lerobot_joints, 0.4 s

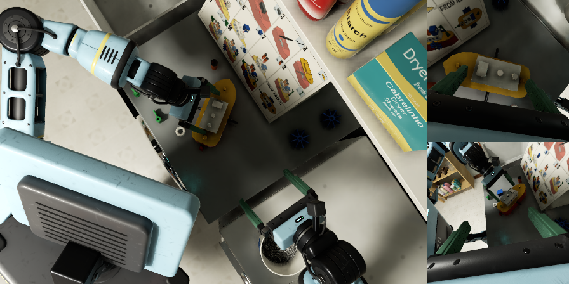R joints 101 43 -30 108 -67 89 -6, 458 -144 317, 5 80 -60, 97 -18 -17, 110. L joints 137 47 -109 117 -85 44 5, 506 98 106, 26 -52 -81, -90 -44 0, 110. Torso joints 380. Base. Camera 405 -33 1069, 5 6 -100, 73 -69 0
{"right_j1.pos": 101.4, "right_j2.pos": 42.8, "right_j3.pos": -30.0, "right_j4.pos": 108.3, "right_j5.pos": -66.8, "right_j6.pos": 89.3, "right_j7.pos": -5.6, "right_grip.pos": 100, "left_j1.pos": 136.7, "left_j2.pos": 46.9, "left_j3.pos": -108.8, "left_j4.pos": 117.1, "left_j5.pos": -84.9, "left_j6.pos": 43.9, "left_j7.pos": 5.4, "left_grip.pos": 100, "t1.pos": 380.0, "forward.pos": 0.0, "left.pos": 0.0, "turn_left.pos": 0.0}

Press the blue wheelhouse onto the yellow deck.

{"right_j1.pos": 101.4, "right_j2.pos": 42.8, "right_j3.pos": -30.0, "right_j4.pos": 108.3, "right_j5.pos": -66.9, "right_j6.pos": 89.3, "right_j7.pos": -5.6, "right_grip.pos": 100, "left_j1.pos": 144.2, "left_j2.pos": 51.2, "left_j3.pos": -110.8, "left_j4.pos": 124.7, "left_j5.pos": -91.2, "left_j6.pos": 49.6, "left_j7.pos": 25.6, "left_grip.pos": 53, "t1.pos": 380.1, "forward.pos": -0.1, "left.pos": 0.2, "turn_left.pos": 0.0}
